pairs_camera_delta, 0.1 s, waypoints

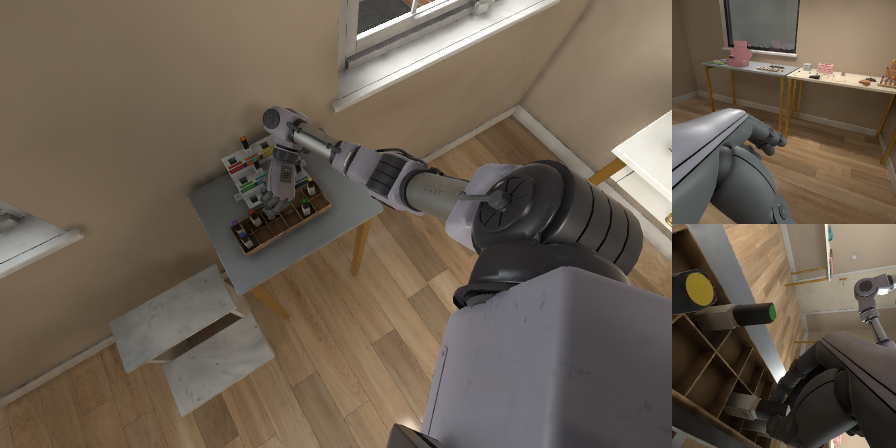R -183 -52 870, -64 51 58, 35 86 -37, 11, tips 15 32 124, 21 59 125, 5 58 125, -11 40 66, -27 38 59. L -477 539 445, -62 18 76, 32 -83 46, 96, tips 15 12 123, 26 -105 124, 5 -106 125, -16 -106 122, -40 -102 103. Base. Camera 1654, 0 -39 -92

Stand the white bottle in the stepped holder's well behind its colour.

R: position x=+0 y=-2 z=-5 rotation rx=+0.3 ry=+0.5 rz=+0.6 grip=-11 thumb thumb_x=+3 thumb_y=+25 thumb_z=-9 index index_x=-1 index_y=-13 index_z=-4 middle middle_x=+0 middle_y=-8 middle_z=-5 ring ring_x=+0 ring_y=+0 ring_z=-3 little little_x=+0 little_y=+0 little_z=-3 | L: position x=+0 y=+0 z=+0 | base forward=+0 left=+0 turn_left=+0.0
